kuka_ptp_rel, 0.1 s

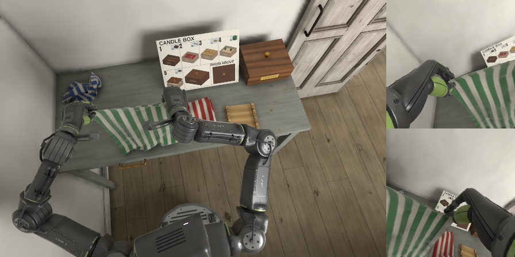R joints 108 21 -63 97 54 -95 74, 536 -21 1261, 40 21 -89, 92 -9 39, 0, tips 12 41 125, 24 47 124, 9 54 125, -10 43 56, -22 42 51. L joints 107 55 -61 102 70 -82 52, 534 243 1263, 39 -21 -90, -92 -8 -38, 0, tips 16 -43 122, 24 -55 124, 6 -53 123, -10 -43 56, -22 -42 51. Torso joints 382. Base. Camera 104 -56 2052, 36 -5 -93, -17 -98 -2

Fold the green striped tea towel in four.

R: PTP_REL {A1 -0.97, A2 0.08, A3 -0.50, A4 -0.53, A5 -0.88, A6 1.21, A7 -0.31}
L: PTP_REL {A1 -0.96, A2 -0.44, A3 -0.44, A4 -0.62, A5 -0.92, A6 1.18, A7 -0.08}
